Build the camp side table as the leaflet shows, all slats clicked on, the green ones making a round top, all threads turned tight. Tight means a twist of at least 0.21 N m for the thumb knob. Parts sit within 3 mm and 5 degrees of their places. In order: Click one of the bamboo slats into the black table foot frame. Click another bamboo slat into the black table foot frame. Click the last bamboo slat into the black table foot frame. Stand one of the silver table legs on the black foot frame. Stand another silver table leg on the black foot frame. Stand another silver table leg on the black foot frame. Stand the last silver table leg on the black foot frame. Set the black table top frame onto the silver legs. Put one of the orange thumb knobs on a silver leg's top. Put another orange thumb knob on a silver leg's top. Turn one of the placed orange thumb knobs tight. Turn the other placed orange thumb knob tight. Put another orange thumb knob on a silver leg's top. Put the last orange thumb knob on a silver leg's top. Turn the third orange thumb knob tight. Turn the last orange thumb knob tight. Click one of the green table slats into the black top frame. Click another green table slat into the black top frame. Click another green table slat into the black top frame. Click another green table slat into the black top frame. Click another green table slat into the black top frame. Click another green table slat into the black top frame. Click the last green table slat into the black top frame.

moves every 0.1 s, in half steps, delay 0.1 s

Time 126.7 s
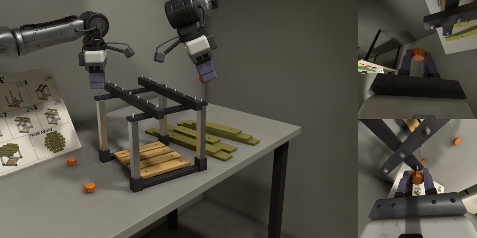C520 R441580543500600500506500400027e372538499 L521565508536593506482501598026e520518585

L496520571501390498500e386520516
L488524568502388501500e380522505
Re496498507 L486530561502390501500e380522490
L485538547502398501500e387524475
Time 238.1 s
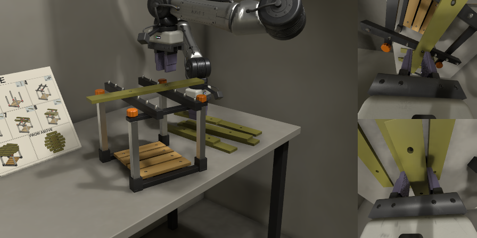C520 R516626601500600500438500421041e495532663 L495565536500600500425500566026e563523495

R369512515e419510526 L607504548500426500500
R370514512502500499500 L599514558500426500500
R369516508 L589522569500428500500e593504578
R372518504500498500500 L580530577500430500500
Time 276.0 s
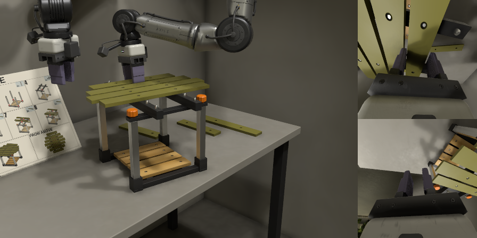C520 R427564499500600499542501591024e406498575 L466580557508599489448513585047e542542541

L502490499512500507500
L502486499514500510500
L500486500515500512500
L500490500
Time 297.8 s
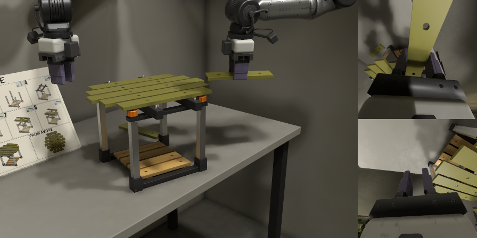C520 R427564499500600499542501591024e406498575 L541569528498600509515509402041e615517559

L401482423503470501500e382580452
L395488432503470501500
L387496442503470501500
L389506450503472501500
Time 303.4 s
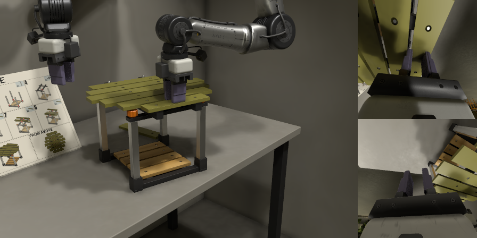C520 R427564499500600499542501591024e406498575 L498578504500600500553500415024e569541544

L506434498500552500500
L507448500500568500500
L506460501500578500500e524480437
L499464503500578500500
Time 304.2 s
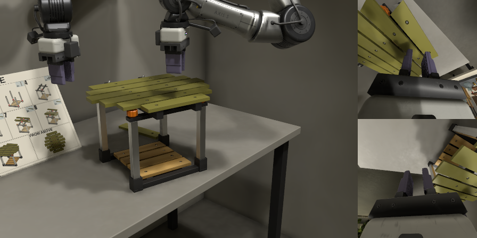C520 R427564499500600499542501591024e406498575 L498559506500600500469500405024e576534521

Le503490479
hold
hold
L498500501500500500500
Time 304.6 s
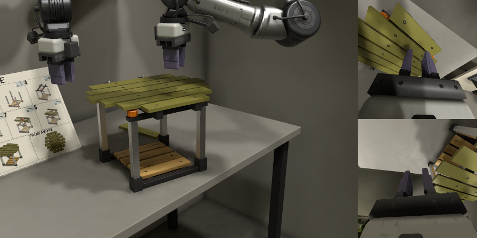C520 R427564499500600499542501591024e406498575 L498557506500600500457500410024e576531515

hold
L500500500 B501500504
B503499511
B506499521
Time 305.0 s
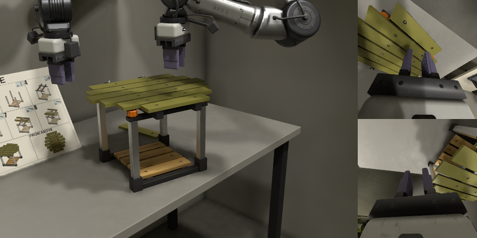C520 R428564498500600499541501591024e406498575 L498557506500600500458500409024e576532516

B508500530
B510500538
B513499545
B515498553
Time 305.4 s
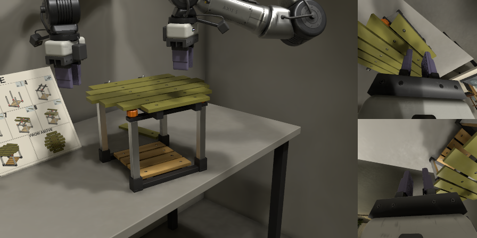C520 R435564488500600499533501594024e406498565 L504557502500600500466500406024e581531519

B517498560
B519497566
B521495571
B523494576
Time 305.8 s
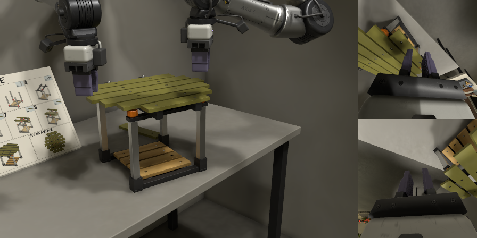C520 R450564471500600499516501599024e408498543 L516557497500600500483500401024e588531526

B525493581
B525490584
B525488587
B525487588
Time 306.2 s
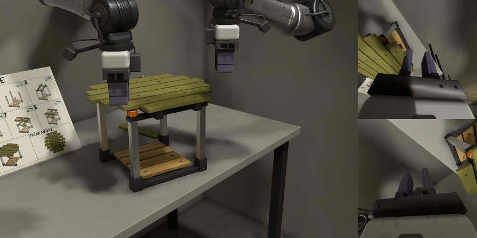C520 R471564453500600499493501600024e415498514 L530557494500600500506500400024e594531538

B524485588
B523484587
B522483587
B520482585
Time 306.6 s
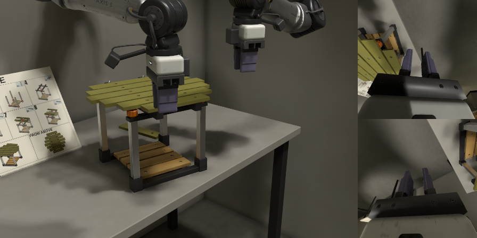C520 R496564442500600499469500595024e427498487 L543557496500600500531500405024e594531554

B517482582
B515482578
B513482573
B512483567
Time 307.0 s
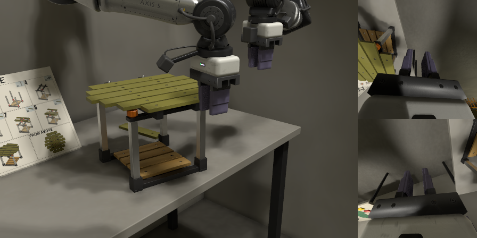C520 R520564439500600499448501585024e443498466 L553557502500600500552500415024e589531571

B510485561
B507487555
B505488548
B504490540
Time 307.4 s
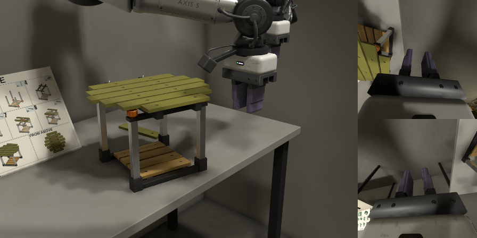C520 R536564442500600499434501575024e456498455 L558557510500600500566500425024e582531584

B504492531
B503494523
B501496514
hold
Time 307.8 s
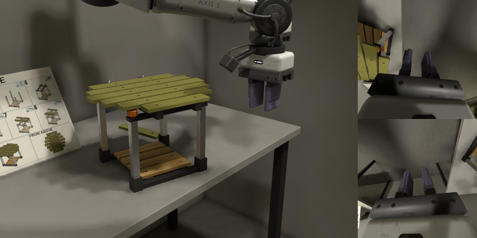C520 R544564445500600499428501569024e464498450 L560557514500600500572500430024e577531591

hold
hold
hold
hold
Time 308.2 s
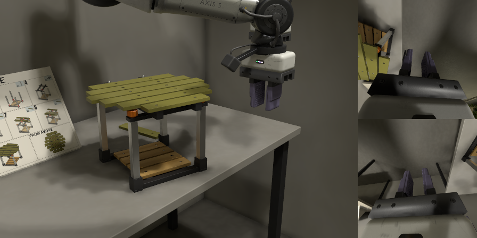C520 R544564445501600499428501569024e465498450 L560557514500600500572500431024e576531592

hold
L498500509500506500528e513492510
L494502526500514500500e530480524
L487508558500526500500e543466552
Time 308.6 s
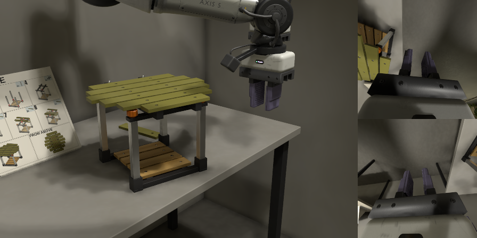C520 R544564445500600499428501569024e465498450 L560557515500600500570500429024e577531592

L480518586500532500500
L468524607500534500500
L460528614500534500500
L456528613502532501500
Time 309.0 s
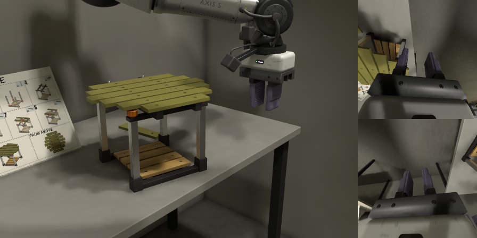C520 R544564445501600500428501569024e465498450 L555561533500600500553499415044e584523607

L451530612502530501500
L445532610500530500500e491454582
L441532606500530500500e479460578
L433534603500530500500e478466567
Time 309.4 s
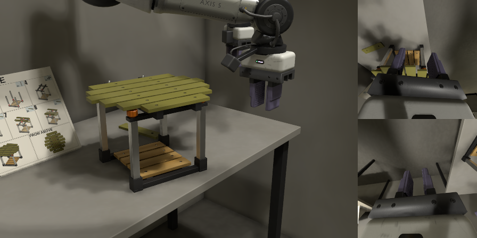C520 R544564445501600500428501569024e465498450 L544567556500600500533500406052e585513625

L431534599500530500500e480470553
L427536595502532501500e474480546
L420536590502532501500
L414538585500532500500
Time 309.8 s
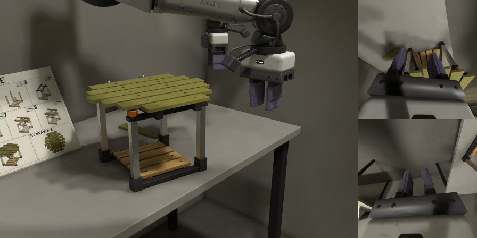C520 R544564445501600500428501569024e465498450 L530574576500600500511500401052e580507636

L410540581500532500500
L406542573500532500500
L402544565500532500500
L398546557500532500500
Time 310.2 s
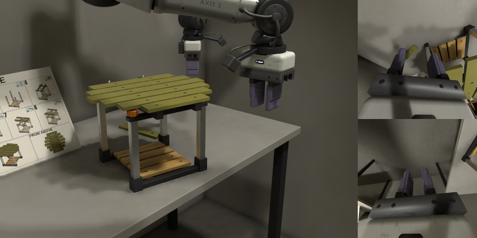C520 R544564445501600500428501569024e465498450 L511582592500600500489500401052e570508642

L398550551502532501500
L398556541502532501500
L397560533500532500500
L399568521500532500500
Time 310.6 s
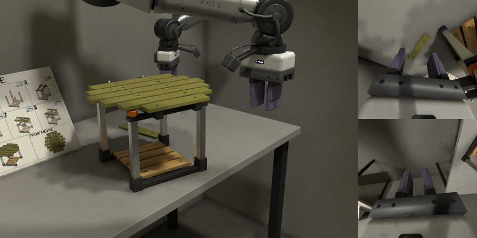C520 R544564445500600500428501569024e465498450 L493592601500600500469500405052e555514643

L404576515502532501500
L415586507502530501500
L428596501500528500500
L447598499500522500500
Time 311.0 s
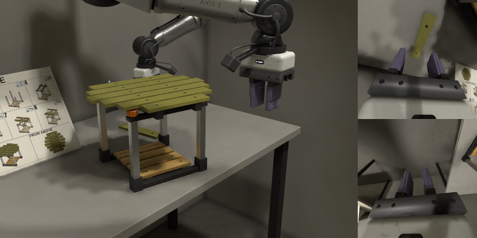C520 R544564445500600499428501569024e465498450 L473607604500600500448500414052e538524636

L468594498502516501500
L488570498
L498544499
L502520501
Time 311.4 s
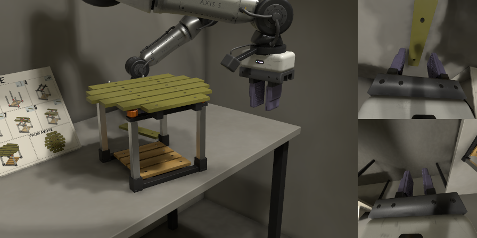C520 R544564445500600499428501569024e465498450 L464627604500600500438500422052e527531625

hold
L502500501500500500500
L503500500
hold
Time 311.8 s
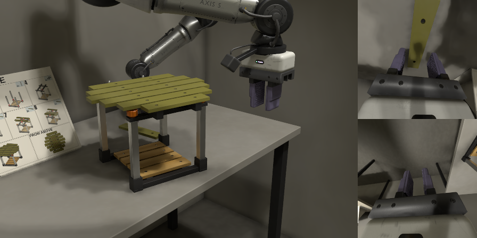C520 R544564445501600499428501569024e465498450 L465628604500600500438500421052e526531624

hold
L497514500
L496532502
L496548502
L497554500499502502500
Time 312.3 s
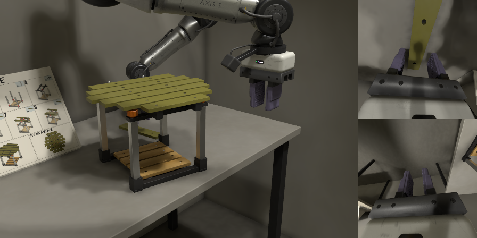C520 R544564445501600499428501569024e465498450 L464631604500600500438500421052e524532622

L500546500
L499528502
L500512500
hold
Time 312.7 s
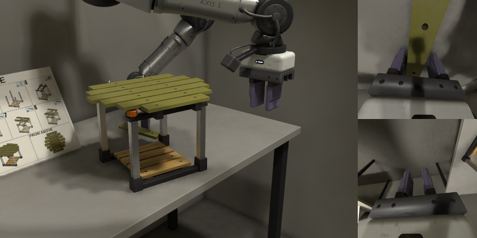C520 R544564445500600499428501569024e465498450 L464640604500600500437499422052e519534616

hold
L500500500500500500480
hold
hold
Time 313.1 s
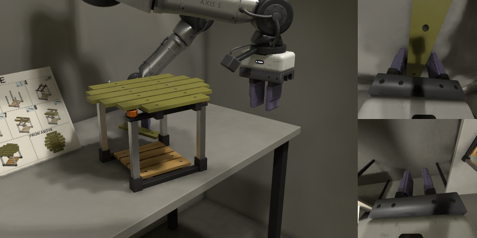C520 R544564445501600499428501569024e465498450 L464641604500600500437499422052e519534615

hold
hold
hold
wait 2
L500484500
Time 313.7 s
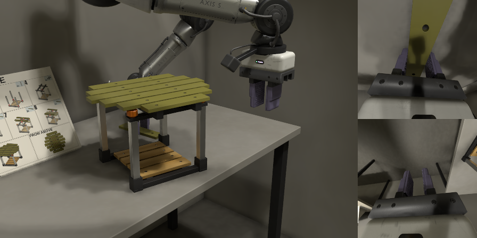C520 R544564445501600499428501569024e465498450 L464641604500600500437499422041e519534615

L500462500
L500428500
L498400499
L497380495500498500500
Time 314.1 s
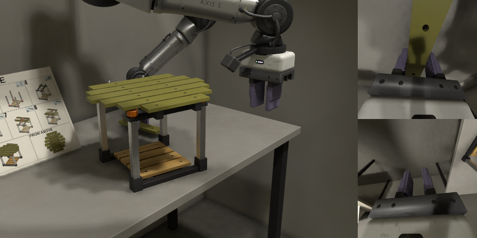C520 R544564445501600499428501569024e465498450 L464633604500600500437500422041e523533621

L497374490500494500500
L498372483497484500500
L496372476497474500500
L493378467497462500500
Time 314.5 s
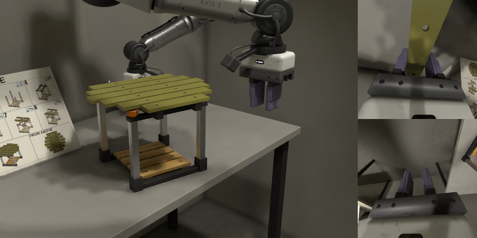C520 R544564445501600499428501569024e465498450 L464611603499600500440499420041e531526633

L491384457496452502500
L491396447494442501500
L490408438493436499500
L488424429493432499500e442482512
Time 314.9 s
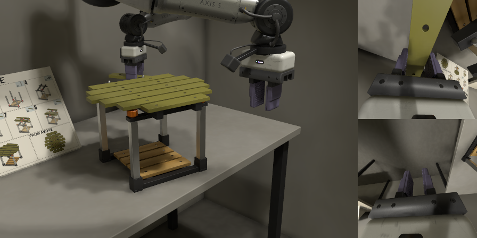C520 R544564445501600499428501569024e465498450 L463584594498600497470496405041e528519641

L487436423491430498500
L490454420491428498500
L490470420491428498500
L491494428494436498500
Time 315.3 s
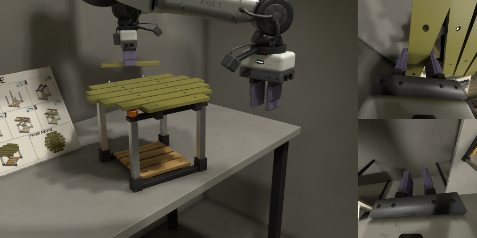C520 R544564445501600499428501569024e465498450 L461572581501600492512492401041e515516643

L493514441494450498500
L496522463497470498500
L500520484
L500514497
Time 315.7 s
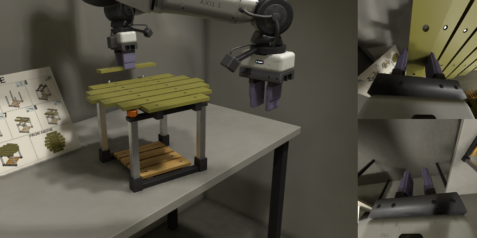C520 R544564445500600499428501569024e465498450 L459572567507599489552487415041e503516638

L499510502
L500506500
L500504500
hold
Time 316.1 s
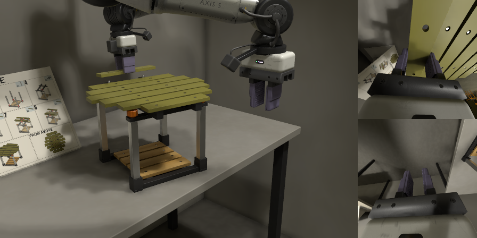C520 R544564445501600499428501569024e465498450 L459574566507599489552487416041e503516637

hold
hold
L498506499499500502500
L498512499
L498520499
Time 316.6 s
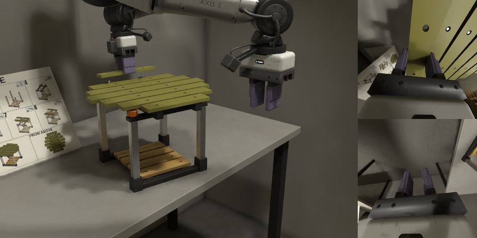C520 R544564445501600499428501569024e465498450 L459575566507599489552487416041e503517637

L497522500500500503500
L497518500
L500512500500500500510
L500506500500500500506
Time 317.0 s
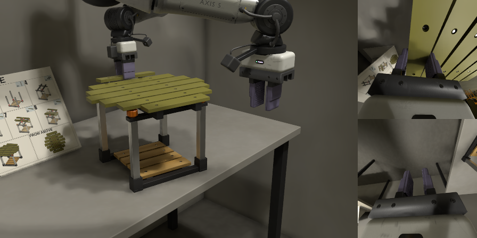C520 R544564445501600499428501569024e465498450 L459579566506599489553488416041e504518636

L500502500
hold
hold
hold
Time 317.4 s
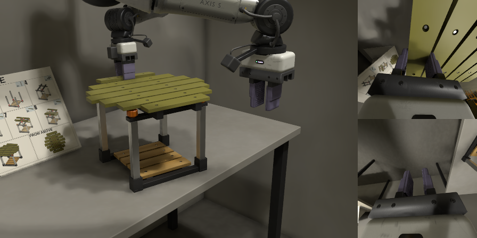C520 R544564445501600499428501569024e465498450 L459579566505599489552488416041e504518636

hold
hold
hold
L502496497506500502500
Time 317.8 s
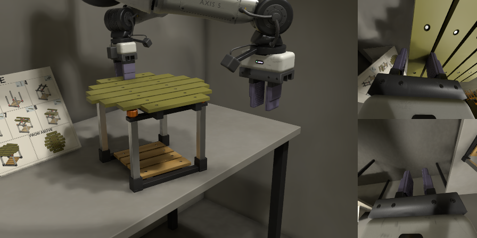C520 R544564445501600499428501569024e465498450 L458580567505599489553488416046e504518636

L501490498511500506500
L501486498515500510500
L500486503515500510500
L500490500
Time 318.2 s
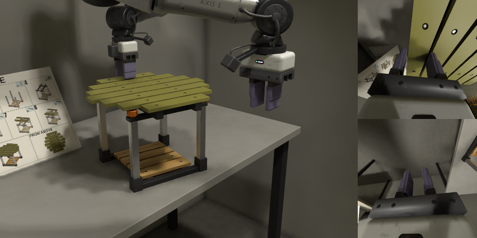C520 R544564445501600499428501569024e465498450 L459578566501600497553497415047e503518635

L500496500504500501500
hold
L500500500500500500477
hold
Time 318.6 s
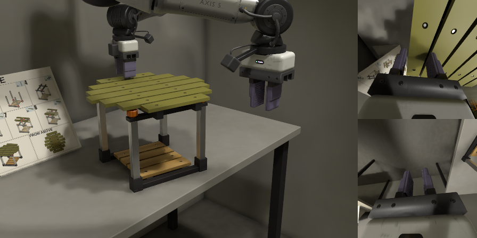C520 R544564445501600499428501569024e465498450 L459577566500600500553500415047e502518635

hold
hold
hold
hold
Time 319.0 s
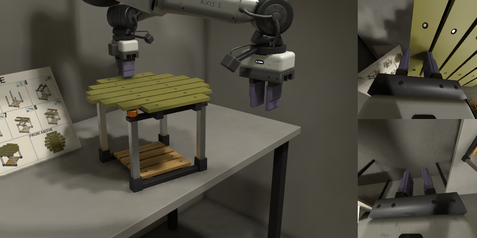C520 R544564445501600499428501569024e465498450 L459577566499600500553500415032e502518635

L501502498
L502504497
L505506494
L507512495
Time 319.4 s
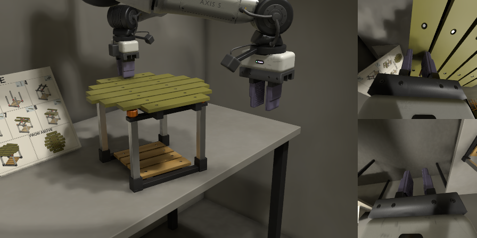C520 R544564445501600499428501569024e465498450 L459577566500600500553500415024e502518635

L505518497
L501520498
L501522498
L501522498
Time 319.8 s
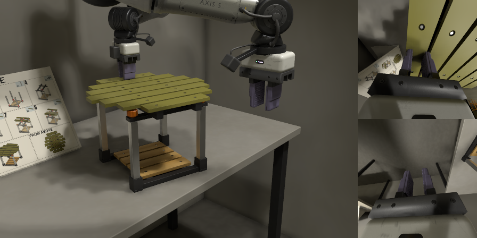C520 R544564445501600499428501569024e465498450 L460579565500600500553500415024e502519634

L501522498
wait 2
R500498497500500500540 L501506498
R500498497500500500540 L499486502500504500500
R501498498500500500540 L492460514500518500500
